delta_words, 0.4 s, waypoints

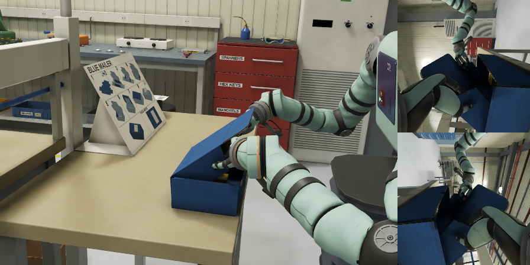R 92 343 1075, -75 63 -21, -15 -46 -88, 0, tips 12 32 103, 16 42 104, 4 44 104. L 55 338 889, -61 63 48, -25 42 -87, 0, tips 13 -31 103, 18 -42 104, 3 -44 104. Base. Camera 1255, 1 29 96, 100 -4 0

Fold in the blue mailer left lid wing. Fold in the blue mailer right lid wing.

R left 1 down 2 tipaway 0t504514494i501489495m500496498 L right 7 up 3 near 4 tipnear 9 cw 6 tipleft 4 open 4t500503500i500497500m500496500 B500500500
